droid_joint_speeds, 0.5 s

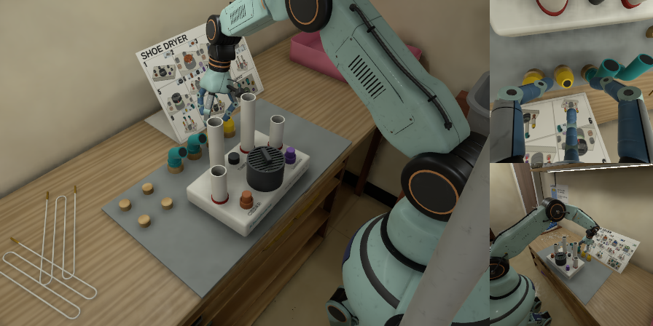R joints 12 48 72 18 58 -76, 603 -74 116, 2 24 -97, 59 78 20, 65, tips 0 -40 147, 35 20 147, -35 21 147. Torso joints 306. Base. Camera 2 531 756, 44 -56 -70, -78 -62 1

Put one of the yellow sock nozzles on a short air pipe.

[0.00, 0.06, 0.00, 0.01, -0.06, -0.02, 0.54, 0.000, 0.000, 0.000, 0.000, 0.000, 0.000, 0.000, 0.000, 0.000, 0.000, 0.000, 0.000, 0.000]
